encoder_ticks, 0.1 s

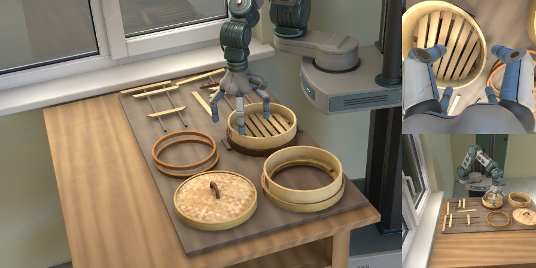R joints 38 -93 27 100 -1 54 63, 418 227 109, -1 0 -100, 99 -14 -1, 129, tips 0 -74 157, 74 0 158, 0 74 158, -74 0 158. Torso joints 582. Base. Camera 622 1754 1045, -4 -84 -54, -99 11 -8
2484,986,2350,3184,2041,2658,2768,129,0,-74,157,74,0,158,0,74,158,-74,0,158,582,0,0,2048

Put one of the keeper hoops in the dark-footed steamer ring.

2426,1102,2417,3077,2052,2699,2429,130,0,-75,158,75,0,158,0,74,158,-75,0,158,582,0,0,2048
